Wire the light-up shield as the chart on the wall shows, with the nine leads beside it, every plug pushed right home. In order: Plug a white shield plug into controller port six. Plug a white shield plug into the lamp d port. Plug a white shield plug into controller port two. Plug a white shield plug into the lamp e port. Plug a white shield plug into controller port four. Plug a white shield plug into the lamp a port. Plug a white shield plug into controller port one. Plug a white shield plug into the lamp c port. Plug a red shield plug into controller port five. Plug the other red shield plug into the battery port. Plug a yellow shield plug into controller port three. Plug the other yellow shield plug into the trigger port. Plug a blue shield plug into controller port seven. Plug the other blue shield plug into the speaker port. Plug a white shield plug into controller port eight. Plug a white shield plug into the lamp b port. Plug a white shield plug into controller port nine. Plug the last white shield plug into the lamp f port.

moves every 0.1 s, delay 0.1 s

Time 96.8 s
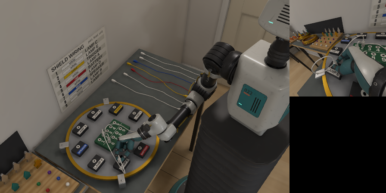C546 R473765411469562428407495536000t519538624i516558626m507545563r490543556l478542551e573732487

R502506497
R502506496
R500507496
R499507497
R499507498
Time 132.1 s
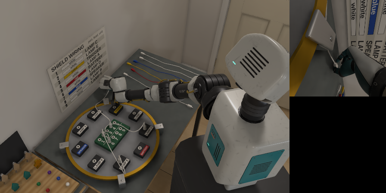C546 R449781540516576563403500525008t514531625i515564625m506544574r490540566l479539559e528715464

Rt501505500i501494500
Rt500505500i500493500
Rt500505500i501493500
Rt500502499i500496499
Rt501511496i502488495m500500499r500501499l500500499
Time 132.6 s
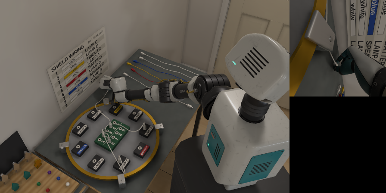C546 R448781539516576563403499525001t515536625i515560627m506544574r490540566l479539559e528715464

Rt502520492i504479491m500500497r500500497l501500497
Rt503526489i505473488
Rt503525489i505474488m500500497r500500497l501501497
Rm500500497r500500497l501501497
Rm500500497
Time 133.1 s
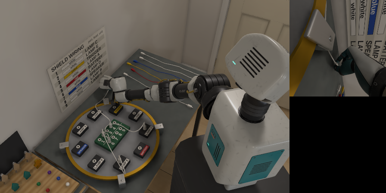C546 R448781540516576563403499525000t514538624i516558626m506544571r490540562l479539556e528715464

Rt504524490m500500497r500500497l500500498
Rm500500497r500500497l500500498
hold
R502497498m500500497r499501498l500501498
R501494497
R500487496
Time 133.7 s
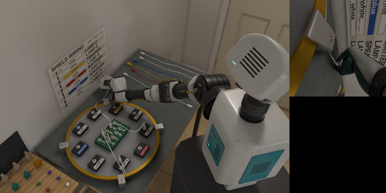C546 R449781540516576563403499525000t514538624i516558626m506544566r490540558l479540553e528715464

R498479495t503517493i503481492m500500497r500501499l500501499
R496468494499502501500t503511497i502487496
R494459491497503502500m500501498r500501499
R491449488495504502500r500501499
R489446484493504501500t502512496
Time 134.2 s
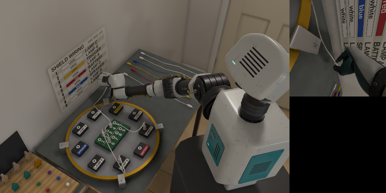C546 R447771538516577561404499527000t515536625i516558626m506545563r490542557l478541551e533711470

R486442478490504499500t502515494i503485494r500501499
R486442472488503498500t502518493i503483493
R487442467486501496500t502520492i503480491
R488442464484500495500t503522491i504478490
R487443465482500496500t504525490i505476489
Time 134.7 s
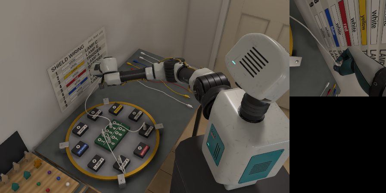C546 R441747527519586548405504531000t515536624i516558626m506545563r490543556l478542551e534695481

R486444467481499498500t504526489i505475489
R485445470480499501500
R484448472480498504500
R484453472480499506500
R483458470480498508500t503522491i504478490
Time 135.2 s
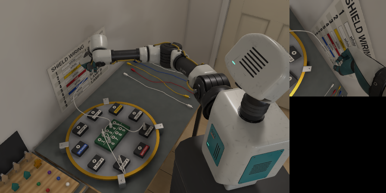C546 R434723511520596522405514527000t515537624i516558626m506545563r490543556l478542551e528679486

R484465465480498508500t503520493i504480492
R486470461480497508500t502512496i502488496
R489479456479496506500
R492487453480495504500t503512496i497486495
R495498451480493502500t504515494i500483493
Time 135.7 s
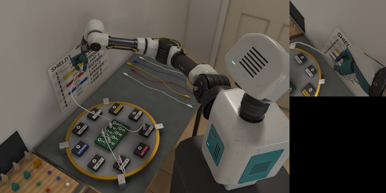C546 R426708494508599491402510519000t514537624i518558626m506545563r490543556l478542551e525675485

R497506451479493501500t504513496i501486495
R498515455479493500500
R498523460479493500500t503516494i503484494
R497532467479494501500t502514495i502487495
R496539473479495502500t502513496i502488496
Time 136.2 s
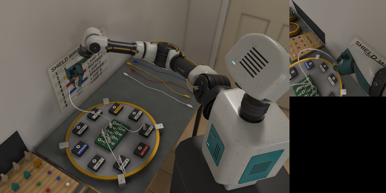C546 R424712472510591460401512504000t516536624i516558626m506545563r490543556l478542551e523680483

R494546480480498504500i502487495
R493552484481500505500i502488496
R493557488482502506500
R494559490484503506500
R496556492488504506500t501514495i502487495
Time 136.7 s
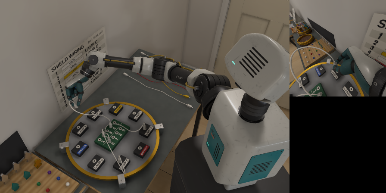C546 R421733461506574433400506497000t516536624i516558626m506545563r490543556l478542551e520694476

R498552494492505505500t502516494i503484494
R500541495495504503500t502519493i503481493
R501529496t503521492i504479491
R501517497t503523491i505477490
R501509498t502516494i503483493
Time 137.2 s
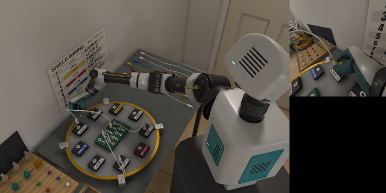C546 R419756459498564423400499502000t516537624i516558626m506545563r490543556l478542551e516704466

Rt501512496i502488496
hold
hold
hold
hold
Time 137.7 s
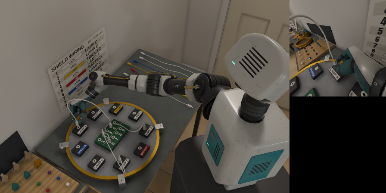C546 R419758458498564423400500502000t516537624i516558626m506545563r490543556l478542551e514705465

hold
hold
hold
hold
hold
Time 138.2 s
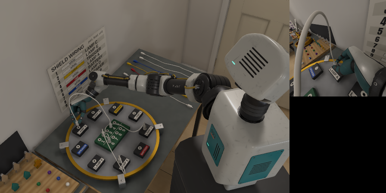C546 R419758458498564423400500502000t516537624i516558626m506545563r490543556l478542551e515705465

hold
hold
hold
hold
R502499499500501501500
R502501499499501502500
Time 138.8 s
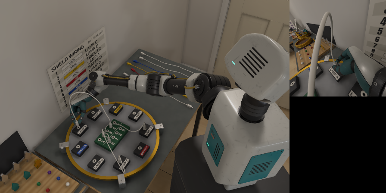C546 R419758458498564423400500502000t516537624i516558626m506545563r490543556l478542551e515705465

R502505500499500503500
R501507500499500504500
R501507499
R501506498500500502500
R502505498
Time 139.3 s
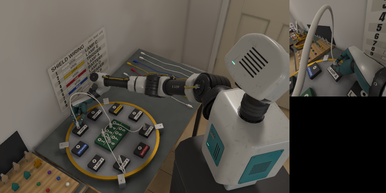C546 R418762459495563423400495503000t516537624i516558626m506545563r490543556l478542551e513705463

R503504499
R503504499t501514495i502485494
R503504498t501517494i503482493
Rt501519493i503480492
Rt501521491i503478490
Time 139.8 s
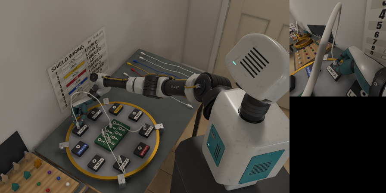C546 R419763459494563423400494503000t517537624i518558626m506545563r490543556l478542551e511705462

Rt501524490i502475489
Rt501525489i503474488
hold
hold
hold
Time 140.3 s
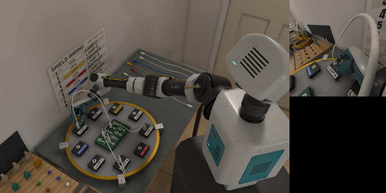C546 R419763459494563423400494503000t517538624i516558626m506545563r490543556l478542551e511705462

hold
hold
R503503498
R503504498
R504506497
R505507496
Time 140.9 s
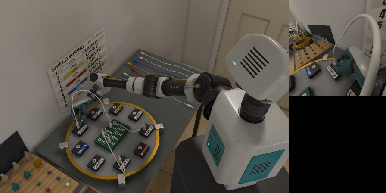C546 R418763459494563423400494503000t517538624i516558626m506545563r490543556l478542551e510705462

R504508496
R503509496
R502509496t500523490
R502508497
R502505499
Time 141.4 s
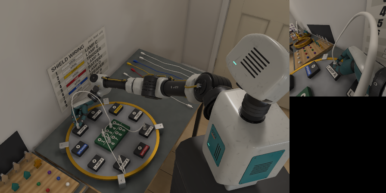C546 R419765459494563422400494503000t518538624i516558626m506545563r490543556l478542551e509705460

R502505499
R503505500
R504506500
R505506500
R506506499t497524490
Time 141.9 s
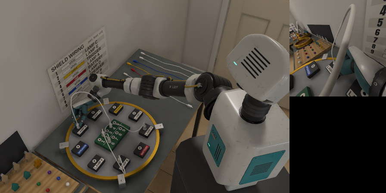C546 R418765459494563422400493503000t518538624i516558626m506545563r490543556l478542551e506703459

R506506497
R505506496
R504507495
R503507496
R503507497
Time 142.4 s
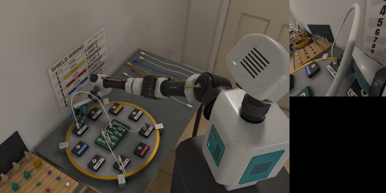C546 R419765459493563422400493503000t518538624i516558626m506545563r490543556l478542551e509705460

R503507498
hold
Rt496523490i505473487
hold
hold
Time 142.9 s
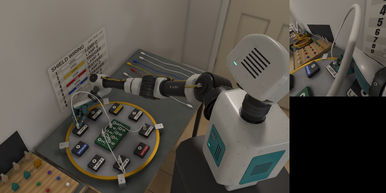C546 R419765459494563422400493503000t518538624i517558626m506545563r490543556l478542551e507704459

R503503498t497512496i502486495
R502499498t500501500i499500500
Rt500498500i499502500
R502499498t500496500i499504500
R502498498t499493499i499506499m500500502r500499502l500499501
Rt497493500m500498506r500497503l501497503
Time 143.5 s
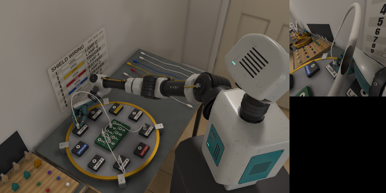C546 R419766459494563423400495503003t518535624i516561626m506545563r490543556l478542551e509705460

R502495498i499503500m500499505r500498506l500498505
Rt498498500m500499507r500499504
R502495500t499500500m500500505r500500503l500500502
R502494502i500499500m500500505r500500502l500501503
R502491505r500500502
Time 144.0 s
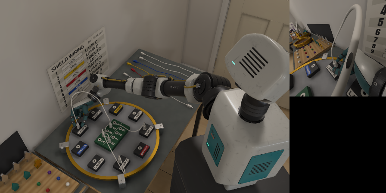C546 R419765459494563423400495503011t516529624i515566626m506543571r490540562l478539556e510705461

R502487507m500500502r500500502
R502481510r500500502l501500501
R502475513r500500502
R502467514r500500502
R502460511500501500500l500499501
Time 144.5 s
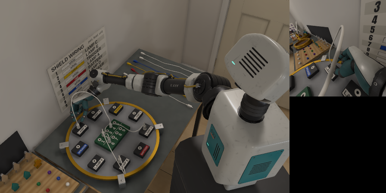C546 R418759464494563423400495503011t515529624i515565626m507543574r490540565l479540559e510702464

R502452507
R503447502500500500500
R507447503501498500500
R512454507501497500500
R521464517502495499500
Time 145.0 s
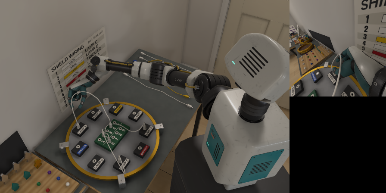C546 R419739468494564423400495503011t515529624i515565626m507543574r490540566l478539559e519696475

R529474525503492499500t500499500
R539485533504489499500
R546494535503488499500
R544500529502489500500
R538503520502491500500
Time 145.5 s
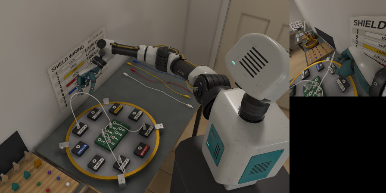C546 R433729480505568426401496490012t515528624i515565626m507543574r490540566l478539559e525683483

R532505513501492500500
R531505511501493500500i500501499
R530507510501493500500
R531508509502493500500i500501500
R531510508501493500500
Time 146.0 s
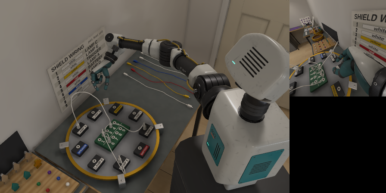C546 R449732488514569429403496477012t515528624i515566625m507543574r490540566l478539559e528678486

R532510507501493500500
R532510506501493500500
R532510506501493500500
R531510505501493500500
R532511505501493500500t500499500
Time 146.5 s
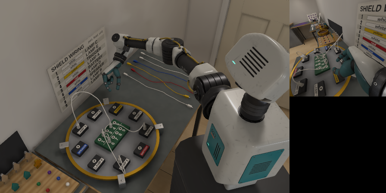C546 R463737493521570432406496467012t515528624i515566626m507543574r490540566l478539559e531677487

R532511504502493500500
R532511504501494500500
R532510504501494500500
R532510504501494500500
R533509504502493500500
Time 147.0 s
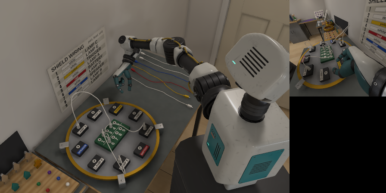C546 R477744497528571436410496457013t515527624i515566626m507543574r490540566l478539559e533677488

R532509504501493500500
R532508504501493500500
R532509504501494500500
R533508504502494500500
R533508504502494500500
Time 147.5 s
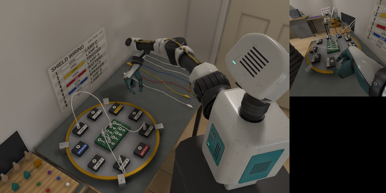C546 R492749500534573440415497448013t515527624i515566626m507543574r490540566l478539559e536678488

R532507503502493500500
R532507503501493500500
R532507503501493501500
R533507503501494501500
R533507503502494501500
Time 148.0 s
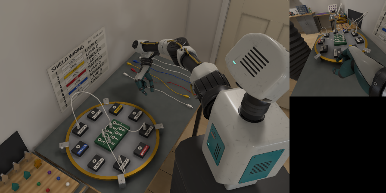C546 R507754504539574445421498439013t515527624i515566626m507543574r490540566l478539559e539679489

R533507503502494500500
R532507503502494500500
R532507502502494500500
R532506502502494501500
R534506502502493501500
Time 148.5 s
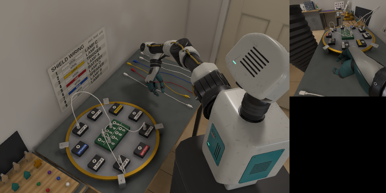C546 R522759507543576451427498432013t515527624i515566626m507543574r490540566l478539559e543680489

R543508503502492501500
R552511504502491501500
R553510504502491501500
R545506502502493501500
R532502500501495500500
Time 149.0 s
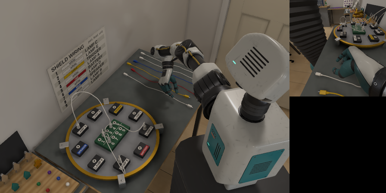C546 R542765511547578459436499423013t515527624i515566626m507543574r490540566l478539559e549682489

R520500499501497500500
R508498498
R503497497
hold
hold
